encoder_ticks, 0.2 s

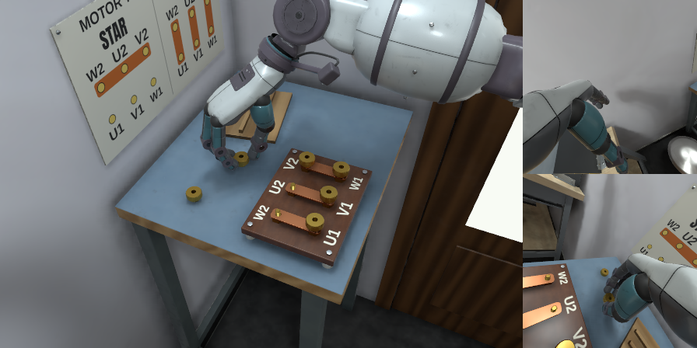R joints 47 33 -20 65 62 -67 -42, 807 -374 52, 0 0 -100, 76 65 0, 18, tips 22 39 153, 33 78 154, 9 78 154. L joints 61 19 -27 91 23 -95 26, 825 151 330, 0 0 -100, -100 0 0, 119, tips 21 13 152, 30 -130 154, 6 -130 154. Torso joints 554. Base. Camera 518 105 570, 33 -62 -71, -90 -43 -4
2584,2422,1817,2793,2755,1291,1566,18,22,39,153,33,78,154,9,78,154,2742,2265,1744,3089,2310,963,2342,119,21,13,152,30,-130,154,6,-130,154,554,0,0,2048

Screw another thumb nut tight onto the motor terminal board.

2583,2445,1820,2840,2798,1233,1525,3,23,50,150,33,73,153,9,72,152,2741,2265,1744,3089,2310,963,2342,119,21,13,152,30,-130,154,6,-130,154,554,0,0,2048
